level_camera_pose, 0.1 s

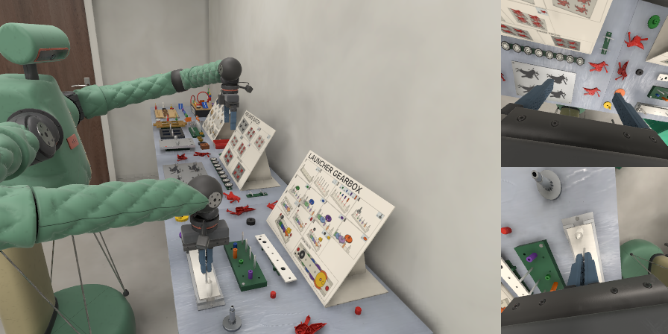R -98 543 667, 0 100 0, -95 0 -31, 3. L -75 313 1264, 0 100 0, 28 0 -96, 110. Base. Camera 613, 1 37 93, 100 -3 0
R475636417500600500405500469003 L481578566500600500528500404110 B500500500

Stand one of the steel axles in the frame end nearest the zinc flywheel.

R476638417500600500405500469000
